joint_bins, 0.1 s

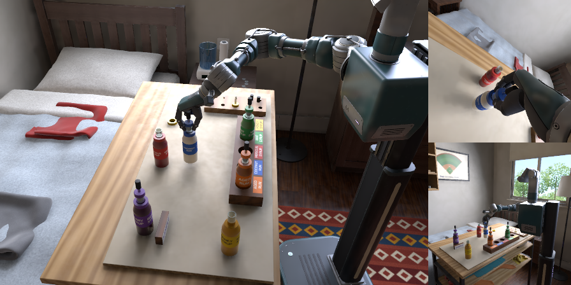R joints 75 49 -78 110 44 -86 79, 575 -165 185, 0 0 -100, 94 -33 0, 14, tips 16 33 124, 24 62 125, 6 63 125, -10 41 57, -22 41 51. Torso joints 719. Base. Camera 630 845 934, -11 -77 -63, -99 13 2

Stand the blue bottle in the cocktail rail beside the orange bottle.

128 131 129 132 131 132 119 1 128 128 128 128 128 128 128 128 128 127 129 127 128 128 128 128 128 128 128
